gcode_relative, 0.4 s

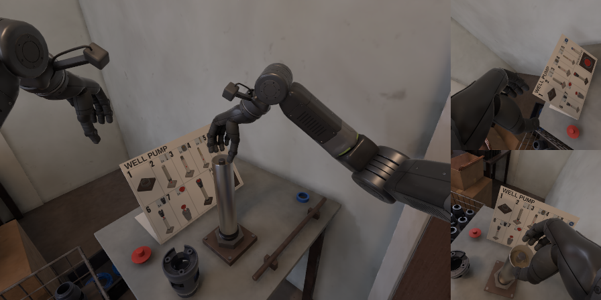R 559 -120 348, -3 30 -95, 98 18 2, 53, tips 15 13 125, 21 80 126, 4 81 126, -13 75 122, -27 77 109. L 618 129 473, 16 -7 -98, -89 42 -17, 56, tips 15 -11 124, 22 -83 126, 4 -83 126, -12 -83 122, -28 -85 110. Base. Camera 76 119 665, 77 -40 -50, -50 -86 -7

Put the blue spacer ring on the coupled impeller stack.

T1 G91 G1 X25.3 Y-6.3 Z25.7 A-0.3 B0.5 C-2.0 S64.6
T1 M100 (thumb) 0.0 -1.2 -1.0
T1 M100 (index) 0.0 0.6 -0.9
T1 M100 (middle) -0.1 0.1 -0.7
T1 M100 (ring) 0.0 3.1 0.1
T1 M100 (little) -1.0 6.1 0.1
T2 G91 G1 X0.0 Y0.0 Z0.0 A0.0 B0.0 C0.0 S56.2
